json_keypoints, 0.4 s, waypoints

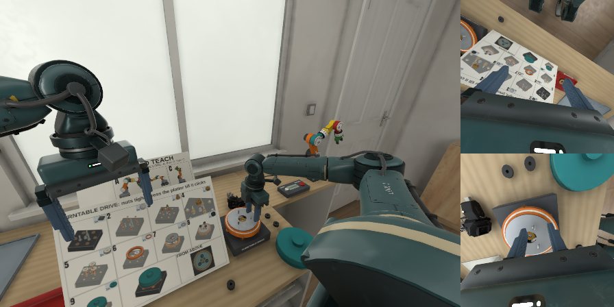R 404 -456 109, 0 0 -100, -97 25 0, 40. L 412 -65 356, 0 0 -100, 0 100 0, 110. Base. Camera 98 -62 575, 68 -62 -40, -67 -74 0
{"right": {"points": [403.9, -456.3, 229.0, 433.2, -463.8, 109.1, 374.7, -448.5, 109.0]}, "left": {"points": [411.7, -64.4, 476.0, 411.7, 0.5, 355.9, 411.9, -129.5, 356.0]}, "base": [0.0, 0.0, 0.000]}

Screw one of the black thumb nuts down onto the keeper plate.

{"right": {"points": [415.5, -573.9, 166.2, 445.9, -576.3, 46.3, 385.7, -571.2, 46.1]}, "left": {"points": [411.8, -64.7, 475.9, 411.7, 0.3, 355.9, 411.9, -129.7, 355.9]}, "base": [-0.1, 0.0, 0.000]}
